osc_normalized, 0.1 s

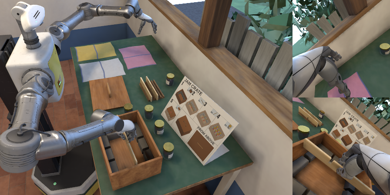R 449 -360 161, 0 1 -100, 96 29 0, 2, tips 17 39 134, 25 59 135, 7 57 135, -11 56 131. L 710 460 302, 0 0 -100, -100 -10 0, 104, tips 9 10 133, 25 -112 135, 6 -113 135, -11 -113 131. Base. Camera 405 -1022 1046, 15 72 -68, 98 -19 2

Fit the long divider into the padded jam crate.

[0.000, 0.001, -0.017, 0.000, 0.000, 0.000, 1.00, 0.000, 0.000, 0.000, 0.000, 0.000, 0.000, 0.000, 0.000, 0.000, 0.000, 0.000, 0.000, 0.000, 0.000, 0.000, 0.000, 0.000, 0.000, -1.00, 0.000, 0.000, 0.000, 0.000, 0.000, 0.000, 0.000, 0.000, 0.000, 0.000, 0.000, 0.000, 0.000, 0.000, 0.000]
